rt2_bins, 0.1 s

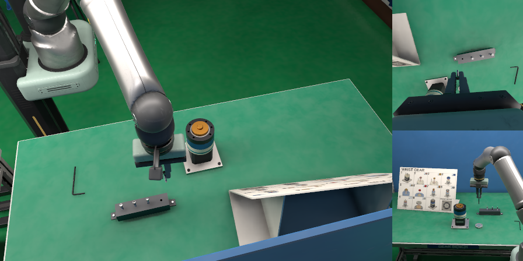R 296 -555 144, 0 -1 -100, -99 10 -1, 7. Camera 291 -962 827, 13 60 -79, 97 -23 -2

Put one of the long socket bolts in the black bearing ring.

0 141 140 136 128 128 116 255
